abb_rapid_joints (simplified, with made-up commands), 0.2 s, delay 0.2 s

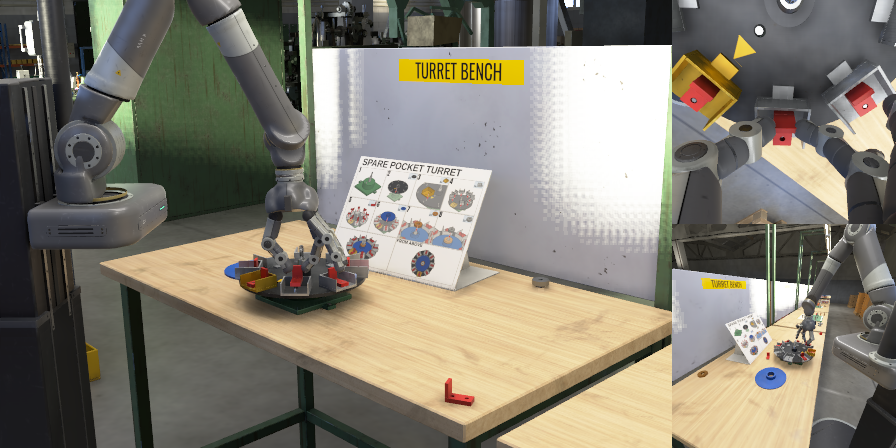R joints -9 23 8 131 -27 31 25, 453 87 977, 5 -8 -100, 100 1 4, 16, tips 0 -20 175, 30 98 176, 0 20 178, -30 94 176. Torso joints 860. Base. Camera 675 -1547 1450, -8 97 -23, 100 8 -3
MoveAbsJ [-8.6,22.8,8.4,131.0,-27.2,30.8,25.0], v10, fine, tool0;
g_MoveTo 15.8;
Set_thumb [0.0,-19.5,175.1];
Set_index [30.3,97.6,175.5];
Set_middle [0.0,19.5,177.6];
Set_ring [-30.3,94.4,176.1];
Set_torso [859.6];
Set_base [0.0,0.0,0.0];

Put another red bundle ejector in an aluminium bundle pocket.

MoveAbsJ [-8.6,23.1,8.2,131.0,-27.2,30.3,25.4], v10, fine, tool0;
g_MoveTo 1.3;
Set_thumb [0.0,-4.2,168.4];
Set_index [30.3,98.0,175.4];
Set_middle [0.0,-5.0,166.5];
Set_ring [-30.3,94.3,176.1];
Set_base [-0.1,0.0,0.0];
